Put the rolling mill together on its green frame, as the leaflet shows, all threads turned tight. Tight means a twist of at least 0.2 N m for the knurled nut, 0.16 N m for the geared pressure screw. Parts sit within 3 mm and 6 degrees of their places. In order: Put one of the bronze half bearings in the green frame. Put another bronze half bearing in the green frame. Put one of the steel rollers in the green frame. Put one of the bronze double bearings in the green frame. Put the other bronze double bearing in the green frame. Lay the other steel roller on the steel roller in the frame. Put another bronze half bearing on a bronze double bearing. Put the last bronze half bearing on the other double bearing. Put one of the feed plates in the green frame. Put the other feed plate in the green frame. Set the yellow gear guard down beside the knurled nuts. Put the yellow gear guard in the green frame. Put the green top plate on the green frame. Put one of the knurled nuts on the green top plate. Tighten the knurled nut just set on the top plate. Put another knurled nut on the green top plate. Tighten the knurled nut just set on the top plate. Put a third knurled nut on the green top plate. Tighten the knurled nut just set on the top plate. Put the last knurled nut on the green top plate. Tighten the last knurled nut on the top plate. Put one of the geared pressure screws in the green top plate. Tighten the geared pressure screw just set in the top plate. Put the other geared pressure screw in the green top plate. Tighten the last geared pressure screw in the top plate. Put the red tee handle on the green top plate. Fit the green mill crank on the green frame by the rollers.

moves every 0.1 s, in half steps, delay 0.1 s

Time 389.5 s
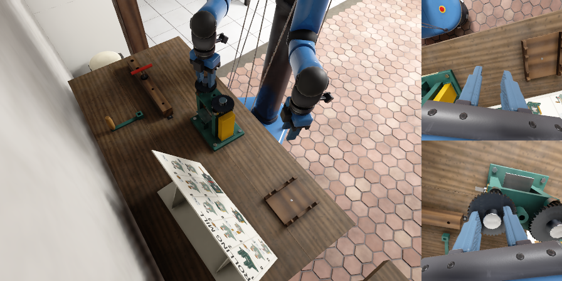C558 R493669420500600500588500452038e510626497 L562673366500600500515500401033e577639441

R500500500500386500500
R500500500500386500500
R500500500500386500500
R500500500500384500500
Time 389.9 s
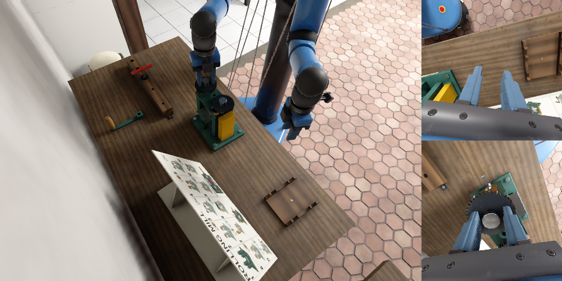C558 R493669420500600500593500536038e510626497 L562673366500600500515500401033e577639441

R500498500500384500500
R501498502500386500500
R501500502499386498500
R500500500499386498500
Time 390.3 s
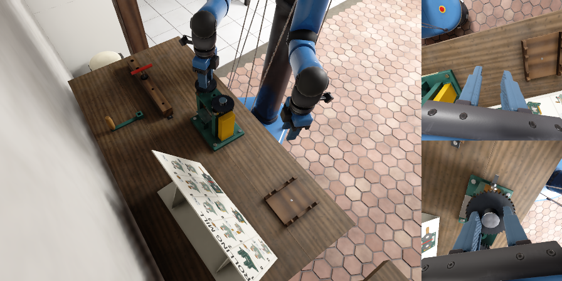C558 R493669420500600501532500595038e510626497 L562673366500600500515500401033e577639441

R500500500498386501500
R500500500498386501500
R501500502500394500462
R500498500500434500500
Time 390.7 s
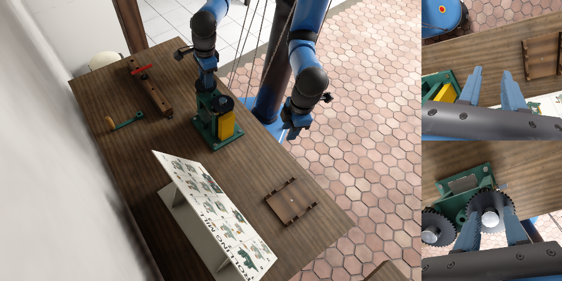C558 R493669421500600500448500586038e510626497 L562673366500600500515500401033e577639441

R500498500500476500500
hold
R500500500
hold
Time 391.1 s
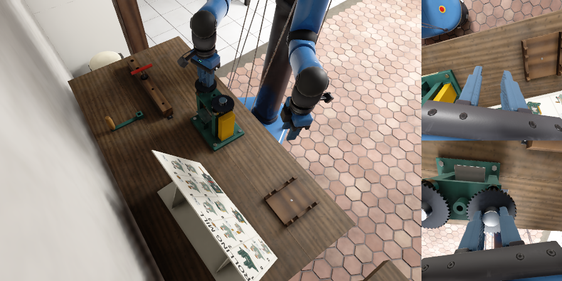C558 R493669420500600500425500566027e510626497 L562674366500600500515500401033e577639441

hold
hold
R501500502500550500500
R501500502500598500500
R499500502500614500500
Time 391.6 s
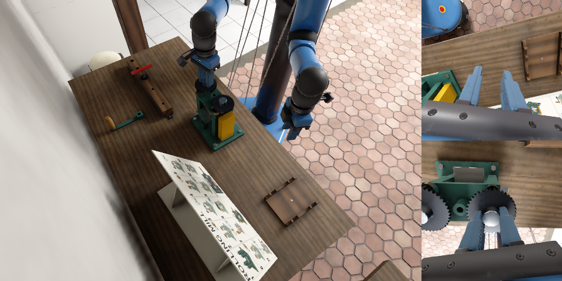C558 R493669420500600500436500577027e510626497 L562674366500600500515500401033e577639441

R499500502500614500500
R499500502500614500500
R499500504500616500500
R497500505502616499500
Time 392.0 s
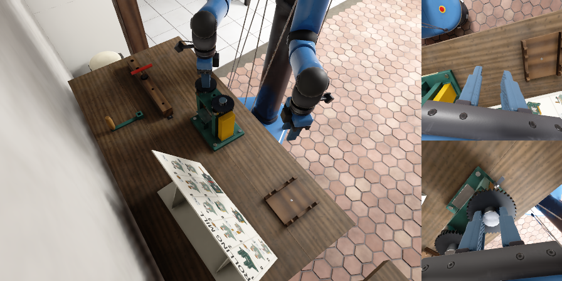C558 R494669420500600500517500599027e510626497 L562674366500600500515500401033e577639441

R498500507502616499500
R498500507502616499500
R500500506502616499500
R500500508502616499500
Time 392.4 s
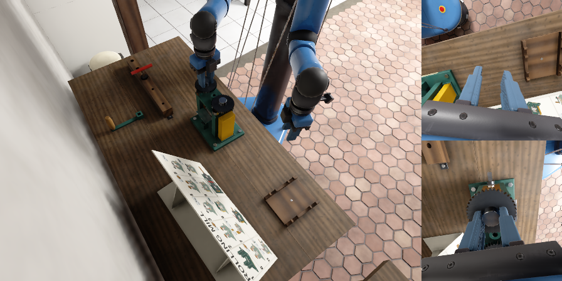C558 R493669419500600499586500550027e510626497 L562674366500600500515500401033e577639441

R500500508502614499500
R503500510502614499500
R503500510502616499500
R503500510502616499500
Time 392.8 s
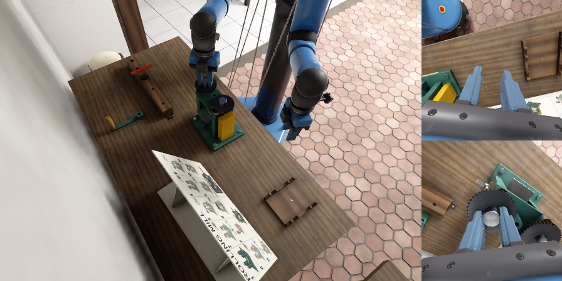C558 R493669419499600499594500466027e510626497 L562674366500600500515500401033e577639441

R505500509501616498500
R504500507501614498500
R506500507501614498500
R506500507499616498500
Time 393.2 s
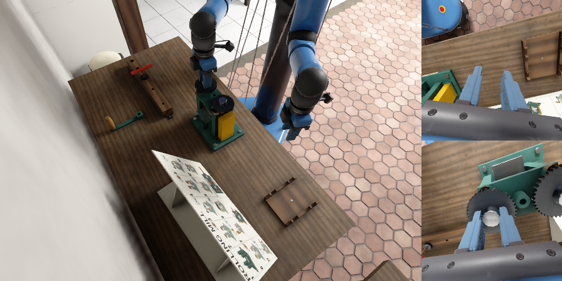C558 R492669420499600500534500406027e510626497 L562674366500600500515500401033e577639441

R506500507499616498500
R506500505499614498500
R506500505499614498500
R505500503499616498500
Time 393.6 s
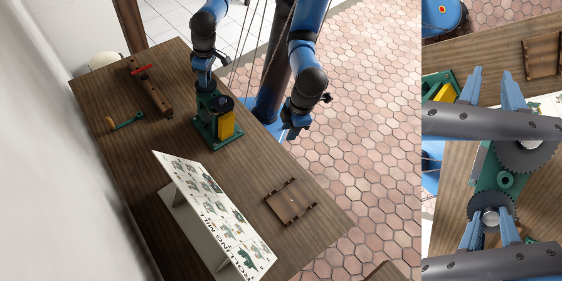C558 R493669420499600500450500413027e510626497 L562674366500600500515500401033e577639441

R505500503500608500511
R504500501500566500500
R504500501499522498500
hold
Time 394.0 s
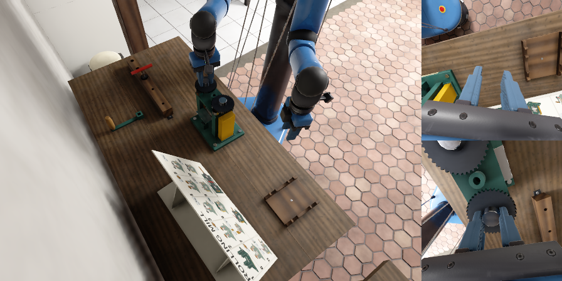C558 R493669421500600500405500467027e510626497 L562673366500600500515500401033e577639441

R502500501500500500500
hold
R500500500500492500500
R500500500500452500500
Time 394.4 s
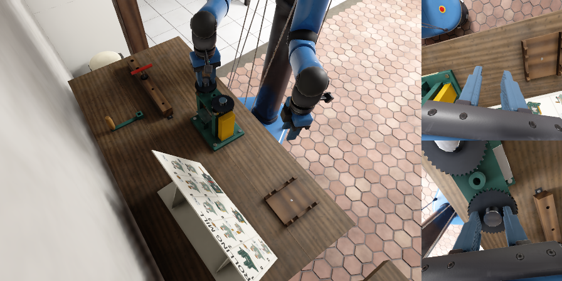C558 R493669421500600500405500469038e510626497 L562673366500600500515500401033e577639441

R500498500500410500500
R500498500500390500500
R500500500500386500500
R500500500500386500500
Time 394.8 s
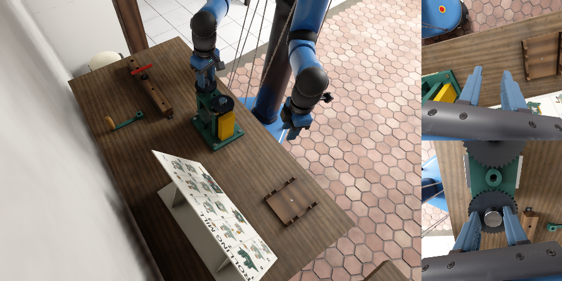C558 R493669421500600500437500422038e510626497 L562673366500600500515500401033e577639441

R500500500499384498500
R500498500499386498500
R500498500500386500500
R500500500500386500500
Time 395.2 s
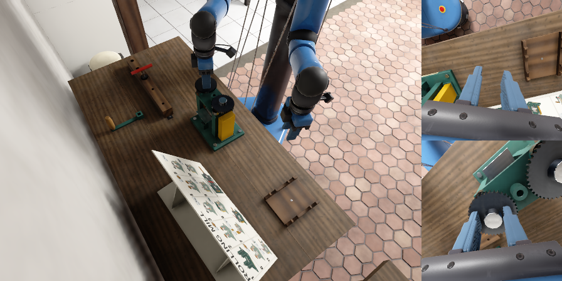C558 R493669421500600500519500402038e510626497 L562673366500600500515500401033e577639441

R500500500500386500500
R500500500500386500500
R500498500500384500500
R500498500500386500500
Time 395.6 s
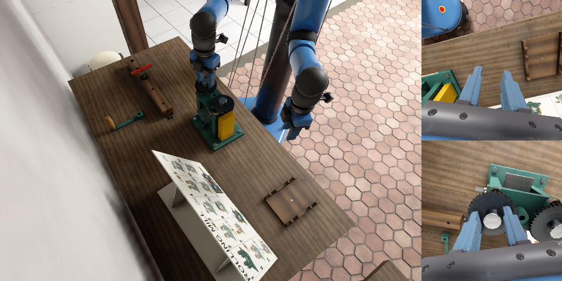C558 R493669420500600500587500451038e510626497 L562673366500600500515500401033e577639441

R500500500500386500500
R501500502500386500500
R501500502500384500500
R500500500500386500500
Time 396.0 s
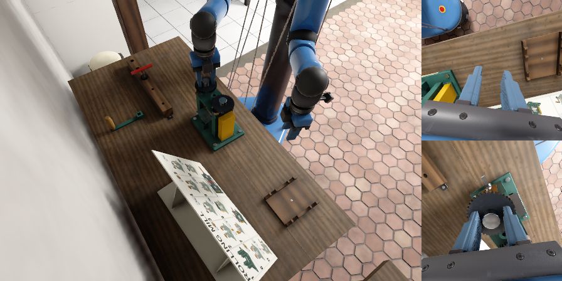C558 R493669420500600500593500536038e510626497 L562673366500600500515500401033e577639441

R500500500500386500500
R500498500500386500500
R502500501500386500500
R502500499499386498500
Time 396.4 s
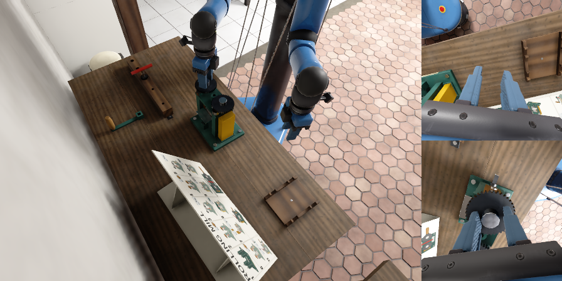C558 R493669420500600501533500595038e510626497 L562673366500600500515500401033e577639441

R500500500499384498500
R498498501498384501500
R501498502498394501462
R501500502500434500500
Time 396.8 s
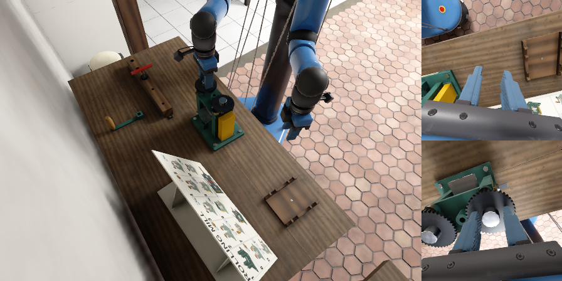C558 R493669420500600500448500586038e510626497 L562673366500600500515500401033e577639441

R500500500
hold
R498498501500500500500
hold
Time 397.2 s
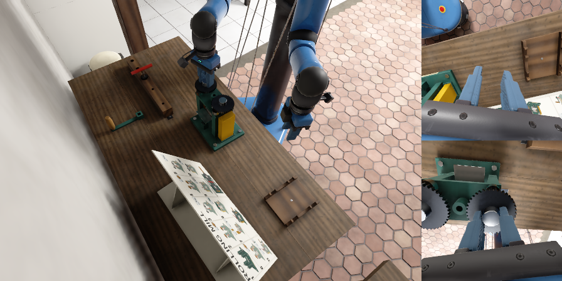C558 R494669420500600500426500567027e510626497 L562673366500600500515500401033e577639441

R498498501500508500500
R498498501500548500500
R498498501500588500500
R498500501500606500500
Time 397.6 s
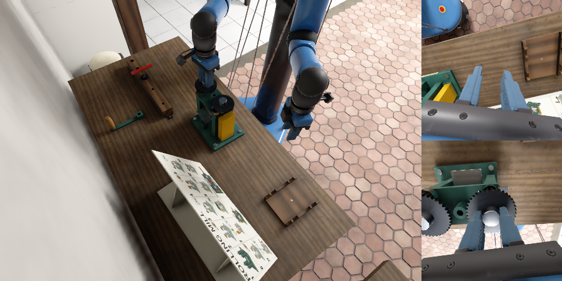C558 R494669420500600500444500583027e510626497 L562674366500600500515500401033e577639441

R498500501500610500500
R497500503500610500500
R497500503500610500500
R497500505500612500500
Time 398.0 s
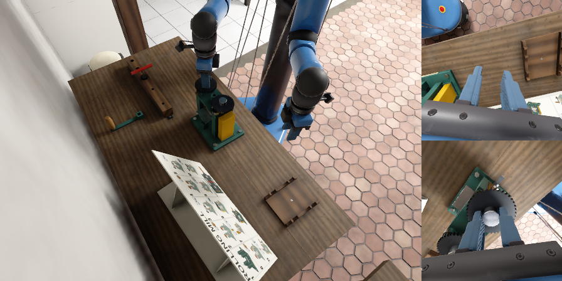C558 R494669420500600500522500598027e510626497 L562674366500600500515500401033e577639441

R497500505502612499500
R498500507502610499500
R498500509502610499500
R498500509502612499500
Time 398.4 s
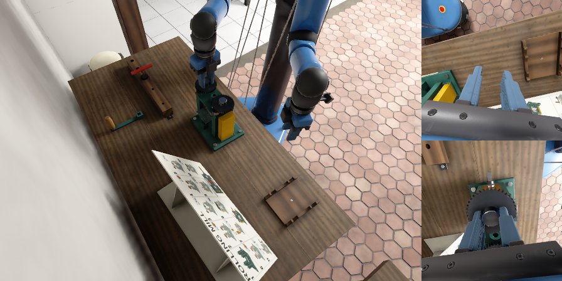C558 R493669419500600499587500549027e510626497 L562674366500600500515500401033e577639441

R500500508502612499500
R501500510502610499500
R503500510502610499500
R503500510502610499500
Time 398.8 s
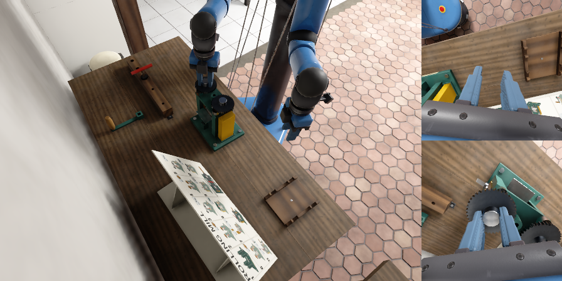C558 R493669419499600499595500469027e510626497 L562674366500600500515500401033e577639441

R505500509501610498500
R505500509501610498500
R507500509501612498500
R507500509501610498500
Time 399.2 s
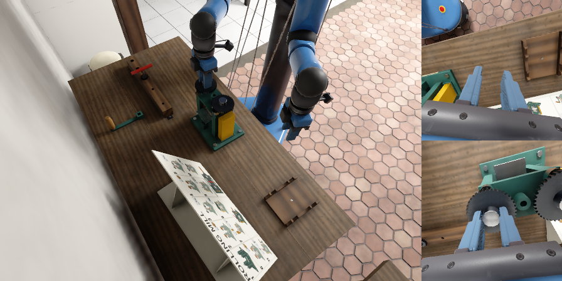C558 R492669420499600500541500409027e510626497 L562674366500600500515500401033e577639441

R506500507501608498500
R508500506499600498500
R507500504499588498500
R507500504499574498500
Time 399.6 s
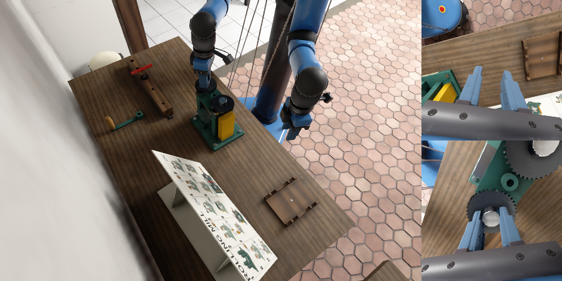C558 R493669420499600500466500406027e510626497 L562674366500600500515500401033e577639441

R504500505499560498500
R502500506500538500500
hold
hold
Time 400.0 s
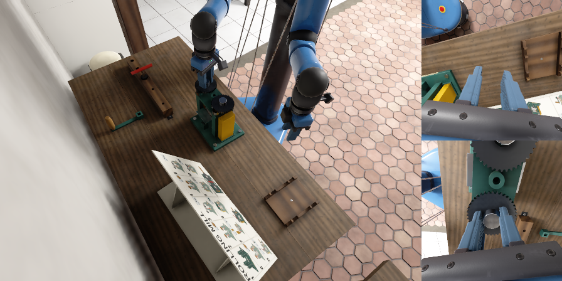C558 R493669420500600500437499423028e510626497 L562674366500600500515500401033e577639441

R502500506502530499500
R500500506502554499500
R502500506502540499500
hold
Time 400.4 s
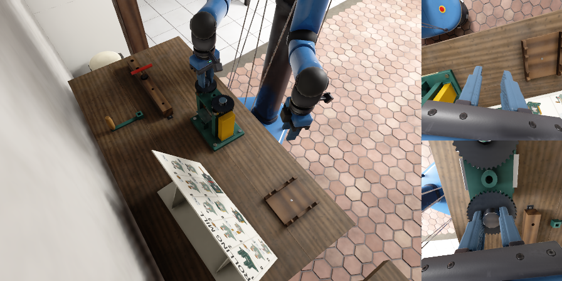C558 R493669420500600500421500438028e510626497 L562674366500600500515500401033e577639441

hold
R501498502500500500500
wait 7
R501500502500500500510
R501500502500500500509
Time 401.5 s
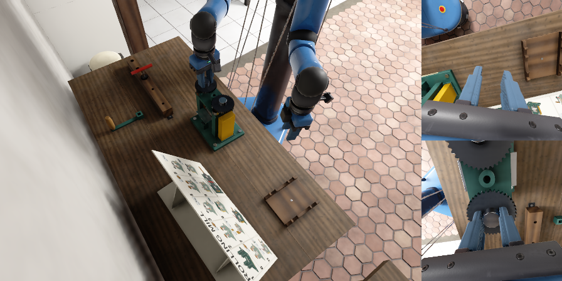C558 R493669420500600500420500440027e510626497 L562674366500600500515500401033e577639441

hold
hold
R500498500
R500478500500502500500
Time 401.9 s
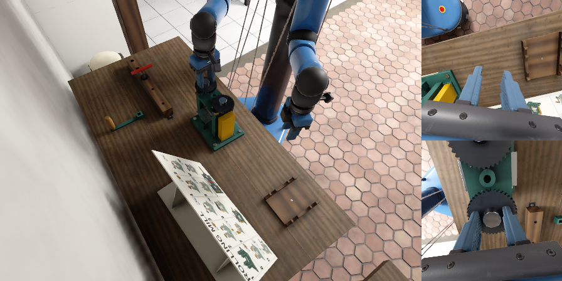C558 R493669420500600500420500440037e510626497 L562673366500600500515500401033e577639441

R501448502500504500500
R482450516500490500500
R446478536498468501500
R419506552500454500500
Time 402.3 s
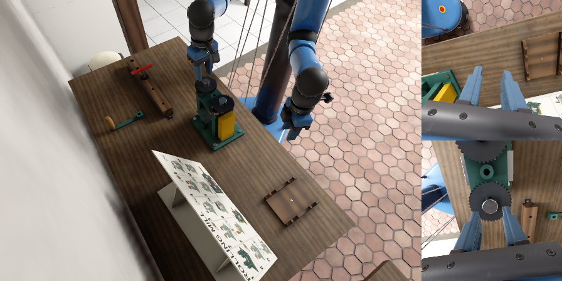C558 R490661423499600500423499436036e509626496 L562674366500600500515500401033e577639441

R411520559502446499500
R409528560502444499503
R408528558500446500500
R411528559500446500500
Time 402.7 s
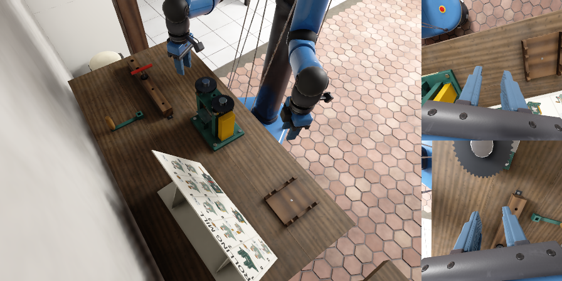C558 R470666435500600500454500411036e503629504 L562673366500600500515500401033e577639441

R411528559501444502500
R409530560501444502500
R409528560500446500500
R408528558500446500500
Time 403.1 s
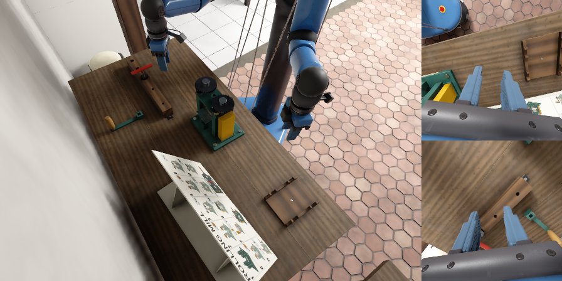C558 R450672448501600500495500400039e497630511 L562673366500600500515500401033e577639441

R408528558501444502500
R410528557501446502500
R414526556501448502500
R426522548501454502500
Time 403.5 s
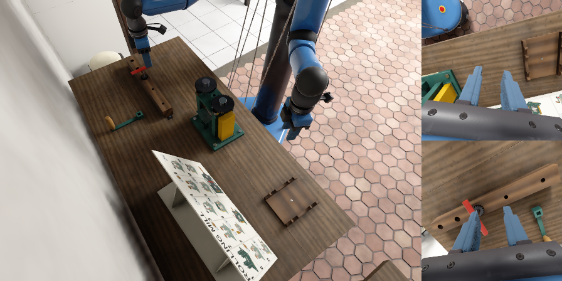C558 R430679461501600500535500406039e489629514 L562673366500600500515500401033e577639441

R444516537499464502500
R467510522500478500500
R488502508500492500500
hold
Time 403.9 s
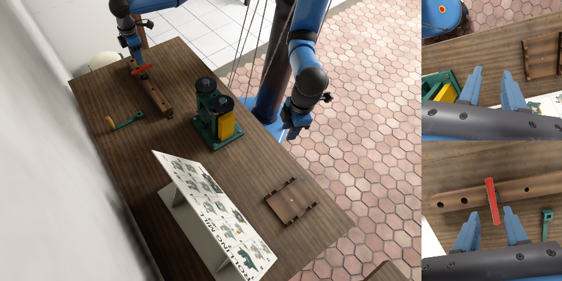C558 R419682468501600500555499417039e483627516 L562673366500600500515500401033e577639441

hold
hold
hold
hold
R501500498
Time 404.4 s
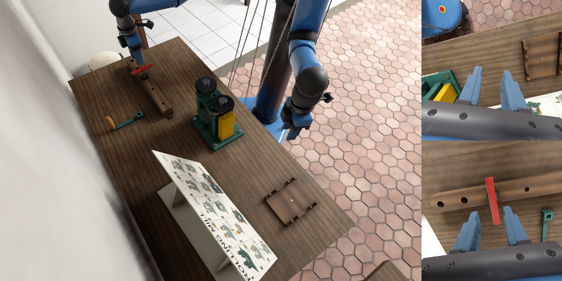C558 R420682468500600500555500417039e483627516 L562673366500600500515500401033e577639441

hold
R500500500
hold
hold
R502512499
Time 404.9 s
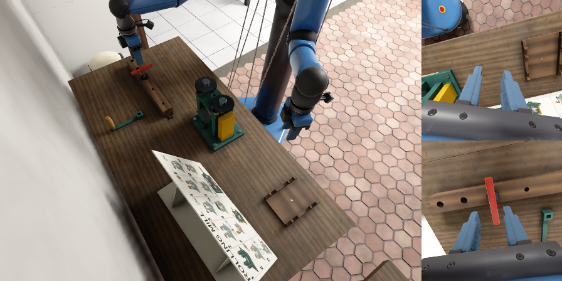C558 R420682467500600500555500417039e483627516 L562673366500600500515500401033e577639441

R504532501
R506544500501502502500
R506546498
R504540499
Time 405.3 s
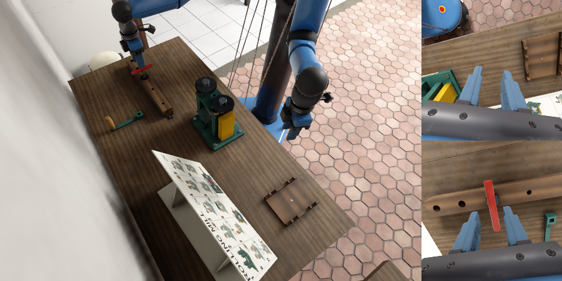C558 R420688467500600500555500416039e484628516 L562673366500600500515500401033e577639441

R500532500500500500461
R500522500
R500510500
R500504500
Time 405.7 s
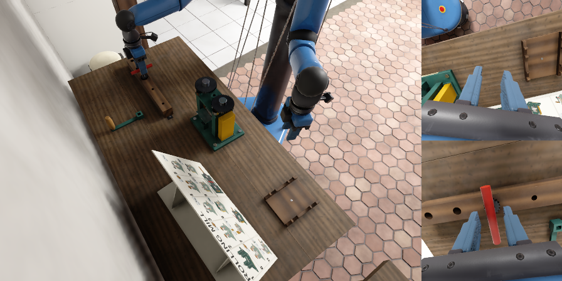C558 R421695467500600500555500416039e483627516 L562673366500600500515500401033e577639441

hold
hold
hold
hold
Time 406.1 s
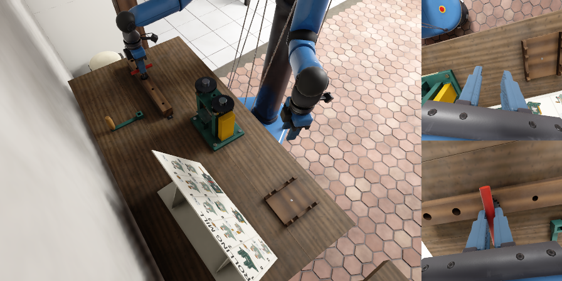C558 R421696467500600500555500416013e483627516 L562673366500600500515500401033e577639441

R500476500
R504454499
R516444489
R533446476
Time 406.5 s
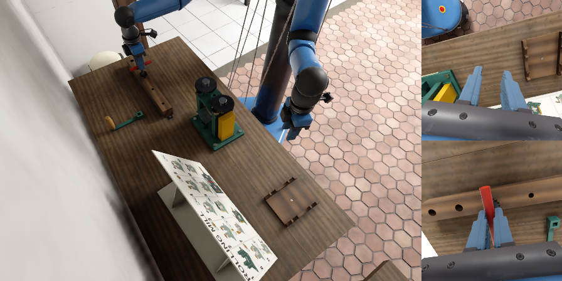C558 R421690467500600500555500416013e484628516 L562673366500600500515500401033e577639441

R555446459
R572448448
R579448442
R581448441
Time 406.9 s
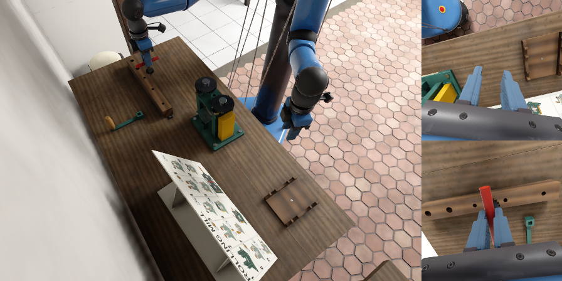C558 R434678457499600500555501416013e489629514 L562673366500600500515500401033e577639441

R581450441
R581450441
R578448440498500501500
R578448440494500502500
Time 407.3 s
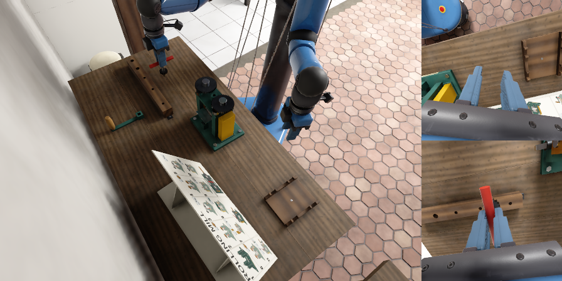C558 R452667444499600500555501416013e495629509 L562673366500600500515500401033e577639441

R580448437490500503500
R580448437485500504500
R580448437483500505500
R580448437485500504500
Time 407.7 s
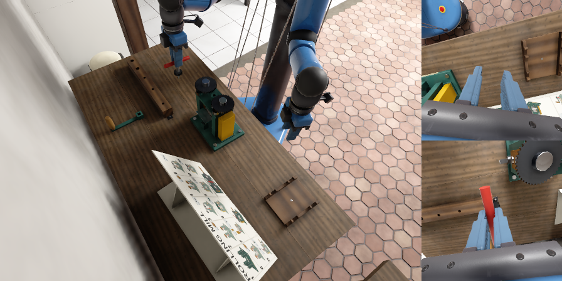C558 R470656431496600491555495416013e501628504 L562674366500600500515500401033e577639441

R578448438486500502500
R580448437485500500500
R580450437489500497500
R578460440
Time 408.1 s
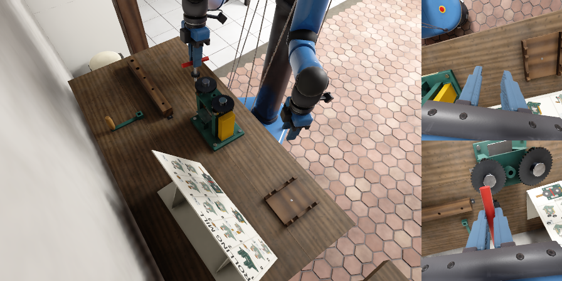C558 R487644417494598481555487417013e507626497 L562673366500600500515500401033e577639441

R568502455511498495500
R552546472527500492500
R528560490527500494500
R508552500522500496500
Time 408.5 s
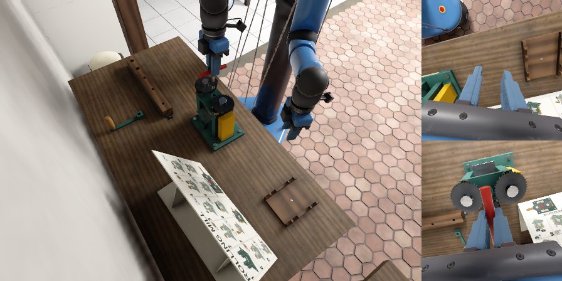C558 R501648408498600493554495416013e512619487 L562673366500600500515500401033e577639441

R499530504512500497500
hold
hold
hold
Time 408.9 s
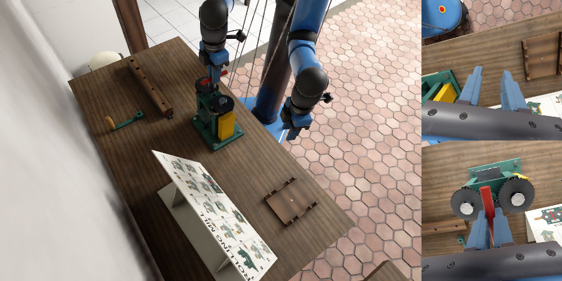C558 R501653409500600500554500416013e512617484 L562674366500600500515500401033e577639441

R501500502
R500504500
R499508498
R498510499500498500500
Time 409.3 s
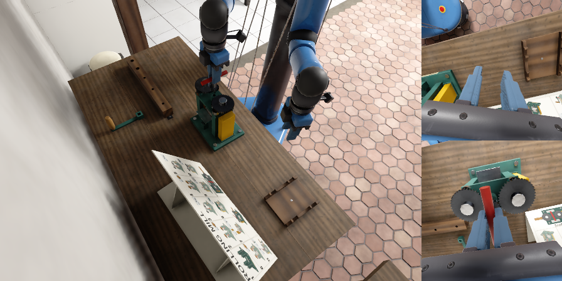C558 R501654409500600500554500416013e512617485 L562674366500600500515500401033e577639441

R498510501
R500510500
R500510500
R500508500
